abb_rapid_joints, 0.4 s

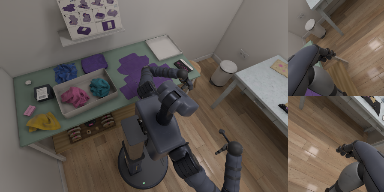R joints 34 53 -24 137 55 -107 52, 408 -244 997, -17 0 -99, 99 0 -17, 96, tips 15 -12 123, 21 106 124, 4 106 125, -13 107 122, -28 104 102. L joints 34 54 -24 137 55 -106 52, 409 245 997, -17 0 -99, -99 0 17, 96, tips 15 12 123, 21 -106 124, 4 -106 125, -13 -107 122, -28 -104 102. Torso joints 703. Base. Camera -209 -232 2001, 26 46 -85, 91 -40 6
T_ROB_R: MoveAbsJ [34.5,53.3,-24.0,136.8,54.6,-106.9,51.7], vmax, fine, tool0;
T_ROB_R: g_MoveTo 96.0;
T_ROB_R: Set_thumb [14.9,-12.1,123.1];
T_ROB_R: Set_index [21.1,105.7,124.2];
T_ROB_R: Set_middle [4.0,106.3,125.3];
T_ROB_R: Set_ring [-12.5,106.7,121.6];
T_ROB_R: Set_little [-28.1,104.4,102.2];
T_ROB_L: MoveAbsJ [34.4,53.8,-24.2,136.6,54.7,-106.2,51.6], vmax, fine, tool0;
T_ROB_L: g_MoveTo 96.0;
T_ROB_L: Set_thumb [15.1,12.0,123.1];
T_ROB_L: Set_index [21.1,-105.6,124.2];
T_ROB_L: Set_middle [4.0,-106.2,125.3];
T_ROB_L: Set_ring [-12.6,-106.9,121.5];
T_ROB_L: Set_little [-28.2,-104.4,102.2];
Set_torso [703.3];
Set_base [0.0,0.0,0.0];

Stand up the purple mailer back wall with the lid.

T_ROB_R: MoveAbsJ [34.6,53.2,-24.1,136.7,54.5,-107.0,51.6], vmax, fine, tool0;
T_ROB_L: MoveAbsJ [34.4,53.7,-24.2,136.5,54.6,-106.1,51.6], vmax, fine, tool0;
Set_base [61.1,0.0,0.0];
